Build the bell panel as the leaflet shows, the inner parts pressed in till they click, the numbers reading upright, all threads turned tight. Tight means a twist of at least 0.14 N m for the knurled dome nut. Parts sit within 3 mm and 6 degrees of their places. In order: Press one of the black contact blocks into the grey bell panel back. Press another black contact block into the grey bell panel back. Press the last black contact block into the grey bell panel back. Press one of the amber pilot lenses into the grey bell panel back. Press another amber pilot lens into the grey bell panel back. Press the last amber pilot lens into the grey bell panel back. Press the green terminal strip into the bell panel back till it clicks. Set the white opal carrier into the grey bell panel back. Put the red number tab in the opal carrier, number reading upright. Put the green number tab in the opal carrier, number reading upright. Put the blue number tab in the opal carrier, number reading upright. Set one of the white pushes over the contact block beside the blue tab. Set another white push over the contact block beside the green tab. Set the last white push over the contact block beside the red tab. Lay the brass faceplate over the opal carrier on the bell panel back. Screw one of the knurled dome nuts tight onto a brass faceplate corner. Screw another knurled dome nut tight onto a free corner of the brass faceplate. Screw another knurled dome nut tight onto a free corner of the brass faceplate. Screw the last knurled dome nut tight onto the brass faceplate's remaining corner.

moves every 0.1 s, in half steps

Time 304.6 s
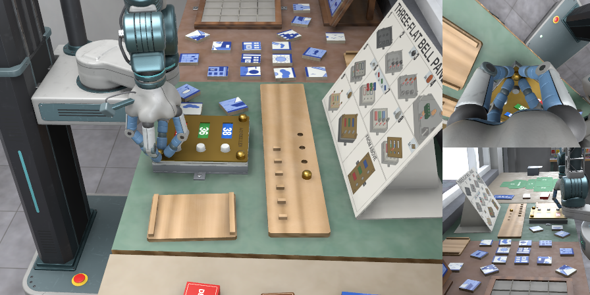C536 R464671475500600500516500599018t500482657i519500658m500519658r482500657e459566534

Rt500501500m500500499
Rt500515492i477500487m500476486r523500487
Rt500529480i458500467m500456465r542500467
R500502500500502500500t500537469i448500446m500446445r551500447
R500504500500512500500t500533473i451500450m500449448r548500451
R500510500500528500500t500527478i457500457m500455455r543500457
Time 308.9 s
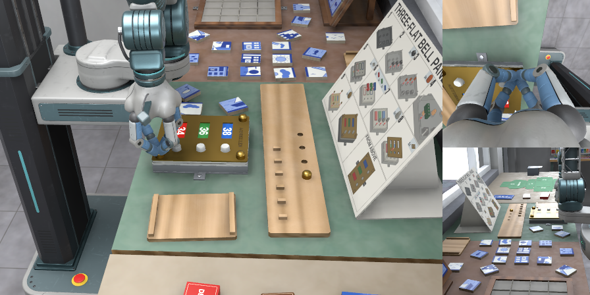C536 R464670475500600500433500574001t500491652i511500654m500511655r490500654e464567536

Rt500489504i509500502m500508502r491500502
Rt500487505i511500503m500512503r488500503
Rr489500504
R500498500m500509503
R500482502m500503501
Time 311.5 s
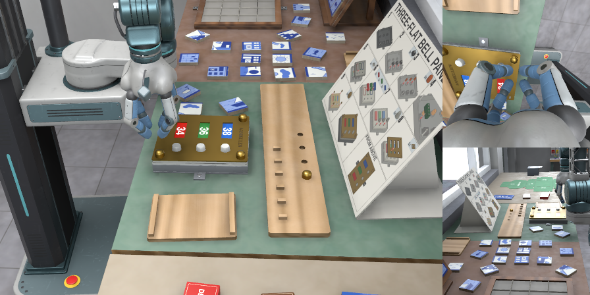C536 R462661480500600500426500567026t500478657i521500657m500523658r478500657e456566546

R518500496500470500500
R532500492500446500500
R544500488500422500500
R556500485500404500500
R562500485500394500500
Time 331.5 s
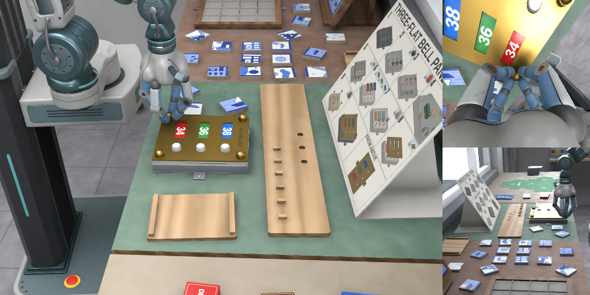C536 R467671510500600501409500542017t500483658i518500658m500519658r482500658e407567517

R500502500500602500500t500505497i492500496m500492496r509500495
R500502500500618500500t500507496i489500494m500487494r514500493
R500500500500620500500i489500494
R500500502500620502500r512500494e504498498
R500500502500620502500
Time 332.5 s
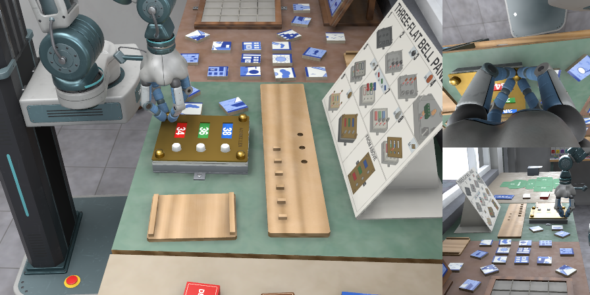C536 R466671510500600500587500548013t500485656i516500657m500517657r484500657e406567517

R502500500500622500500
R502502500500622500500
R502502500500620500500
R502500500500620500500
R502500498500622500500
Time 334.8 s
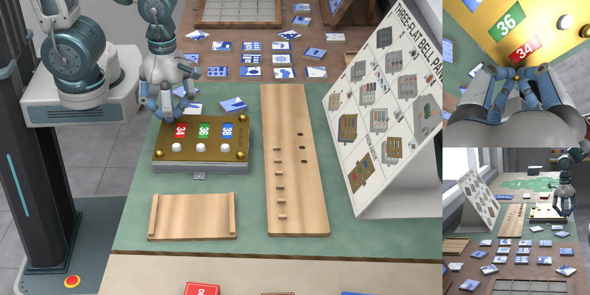C536 R467671510500600501400500493014t500485656i516500657m500517657r483500657e406568517

R498498500500488500500t500499500i501500500m500501500r499500500e498494494
R498496498500470500500t500497500i503500500m500503500r497500500
R498498498500434500500t500497500i503500500m500503500r497500500
R502500500500400500500m500502500
R500500500500382500500
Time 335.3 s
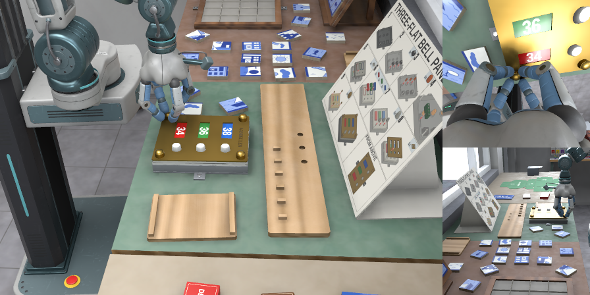C536 R466671510499600500420500440020t500481657i520500657m500520657r480500657e406567517

R500500500500380498500t500499500i501500500r498500500
R500500500500380500500t500498500i502500500m500501500
R500500500500378500500
R500500500500378500500t500498500m500502500
R500500500500380500500
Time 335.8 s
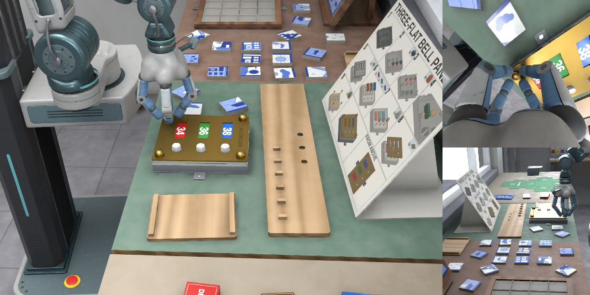C536 R466671509500600500520500402024t500479657i521500657m500521657r478500658e406567517

R500500500500380500500
R502500500500380500500
R500500500500380500500
R500500500500378502500
R500500500500378502500
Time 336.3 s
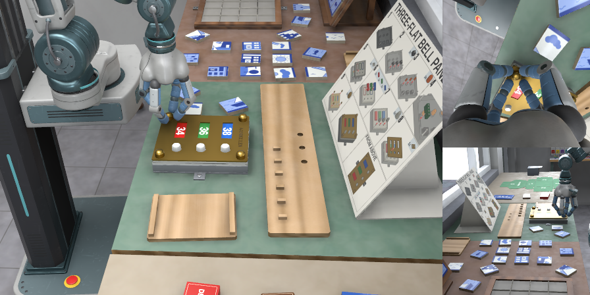C536 R466671510500600500597500475025t500478657i522500657m500522657r478500658e406567517

R500500500500380500500
R500500500500380500500
R500500500500380500500
R502500500500380500500
R500500500500380500500
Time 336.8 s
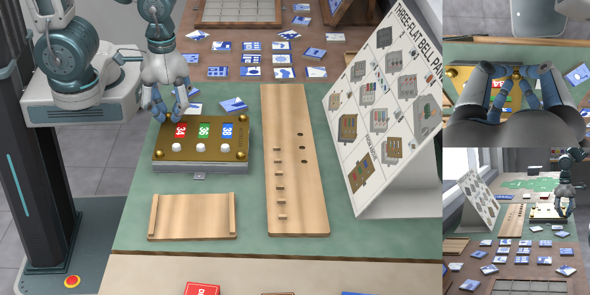C536 R467671510500600500565500576025t500478657i522500657m500522657r478500658e406567517

R500500500500378500500
R500500500500378500500
R500500500500380500500
R500500500500380500500
R500500502500380500500
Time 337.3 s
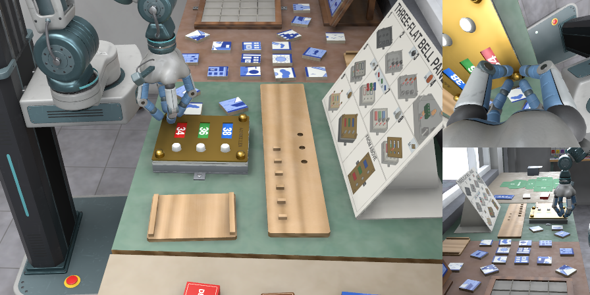C536 R467671510500600500460500592025t500478657i522500657m500522657r478500658e406567517

R500500500500378498500
R500500500500378498500
R498502500500388500500
R500502500500430500500
R500500500500474500500
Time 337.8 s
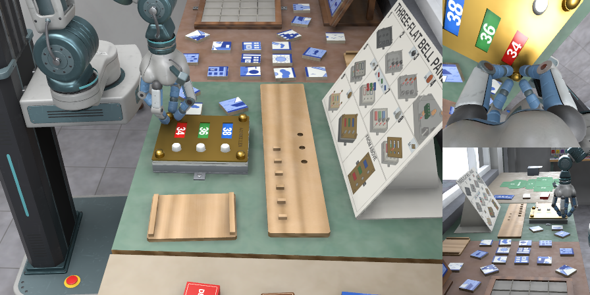C536 R466671510500600500404500528025t500478657i522500657m500522657r478500658e406567517

hold
hold
Rt500504501i496500501m500496501r505500500
R500500502498502500500
R500500502498512500500t500504500i496500500m500496500r505500500
R500500500500528500500t500506500i494500500m500494500r505500500
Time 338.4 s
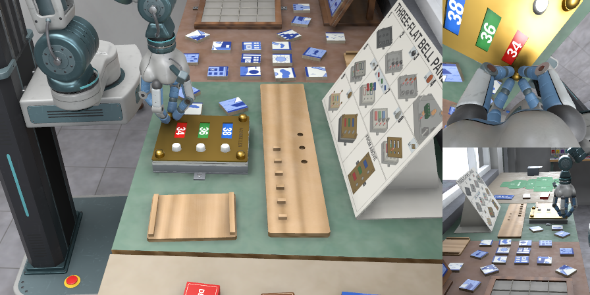C536 R466671510500600499405500531018t500482658i519500658m500519658r482500658e406567517

R498500498500566500500t500501500i499500500m500497500r501500500
R498500500500602500500t500503498i494500497m500495497r506500497
R500502500500618500500t500506496i491500494m500490494r511500494
R500502500500620500500t500509495i488500493m500488493r514500492e506496498
R500500500500620500500t500508496r513500493
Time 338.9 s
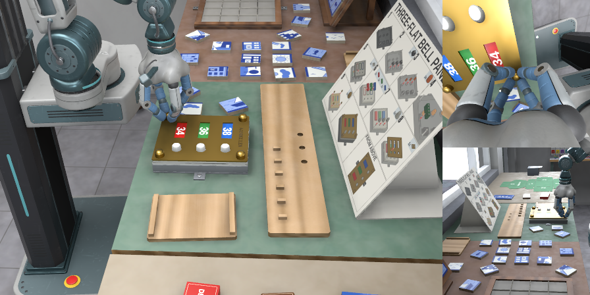C536 R466671510500600500463500593014t500484657i516500657m500516657r484500657e406567517

R500500500500620500500i489500495r512500494
R500500500500622502500t500507497m500490495
R500500500500622500500
R500500500500620500500
R500500500500620500500
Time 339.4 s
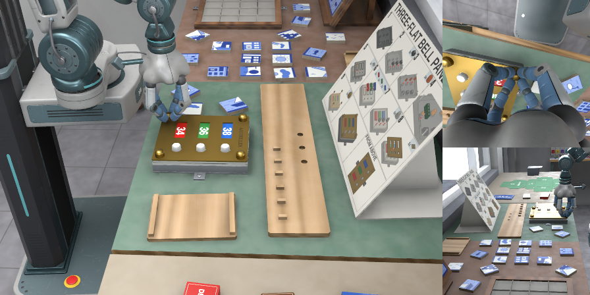C536 R466671510500600500567500574013t500484657i516500657m500516657r484500657e406567517

R500500500500622500500
R500500500500622500500
R500502500500620500500
R500502500500620500500
R500500500500622500500
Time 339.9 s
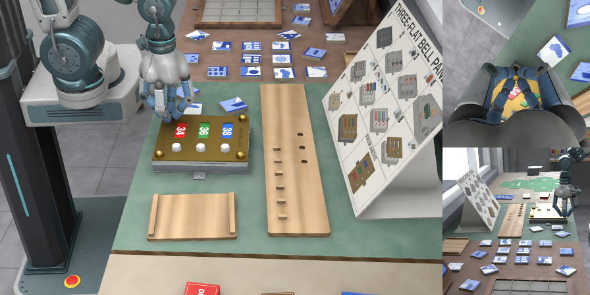C536 R466671510500600500596500472013t500484657i516500657m500516657r484500657e406567517

R500500500502622500500
R500502500500620500500
R500500500500620500500
R500500500500620500500
R500502500500622500500e500500508
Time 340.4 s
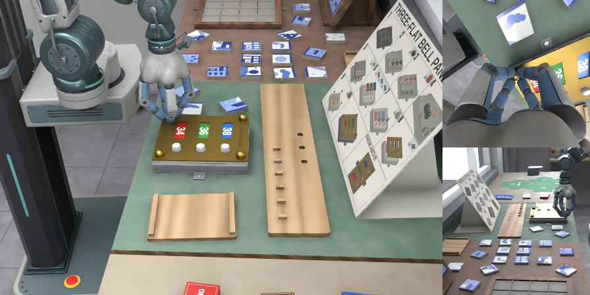C536 R466671510500600500517500401013t500484657i516500657m500516657r484500657e406567517

R500500500500622500500e500500510
R500500500500620500500e500500510
R500502500498620500500e500500512
R500500500498622500500e500500514
R500500500500622500500e500500516
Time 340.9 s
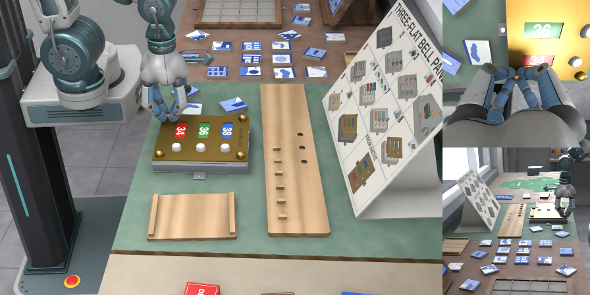C536 R466671510500600500418500442013t500484657i516500657m500516657r484500657e406568517

R500502500500612500500e502498518
R500500500498570500500e502498516
R500500500498526500500i490499495m499490495r513499493e502498516
Ri490499495m499490495r513499493e500500516
Ri490499495m499490495r513499493e500500518
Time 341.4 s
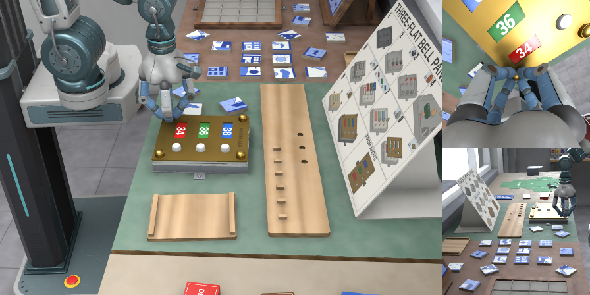C536 R466671510500600500400500493013t500484657i516500657m500516657r484500657e406568517

Rm499491496
Rm499491496r512499494
Rt500505498i493499497m499493497r509499496
Rt500502499i497500499m500498499r503500498
R500498500t500499500i501500500m500501500r499500500
R500498500500490500500t500497500i503500500m500503500r497500500e498494494
R500496500500472500500t500497500i503500500m500503500r497500500e500492492
R498498500500434500500
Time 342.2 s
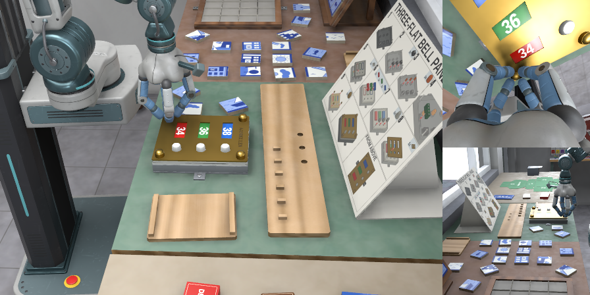C536 R466671510500600500403500477019t500481657i519500657m500519657r481500657e406567516

R500500500500398498500t500498500i502500500r498500500
R502500500500382498500t500498500i502500500m500501500
R500500500500380500500m500501500r499500500
R500500500500380502500m500501500r499500500
R500500500500378500500i501500500m500501500
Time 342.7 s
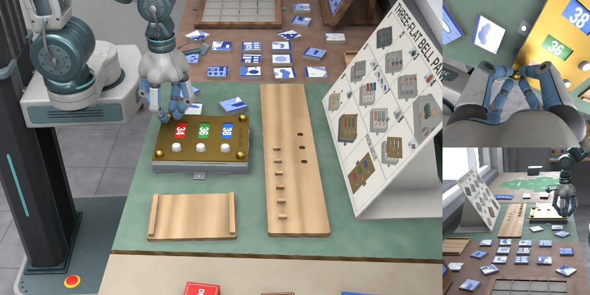C536 R466671510500600500475500403023t500479657i521500657m500520657r479500657e406567516

R500500500500378500500
R500500500500380500500
R500500500500380500500
R500500500500378500500
R500500500500378500500
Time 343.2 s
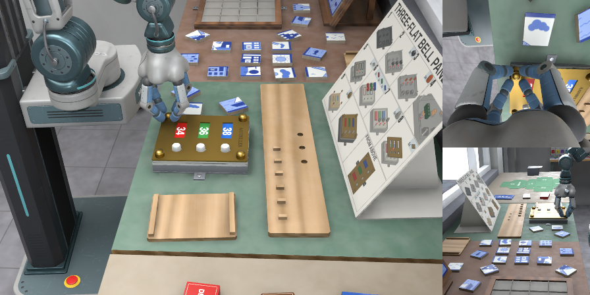C536 R466671510500600500576500436023t500479657i521500657m500521657r479500657e405567516

R500500500500380500500
R500500500500380500500
R500500500500380502500
R500500500500378502500
R500500500500378500500
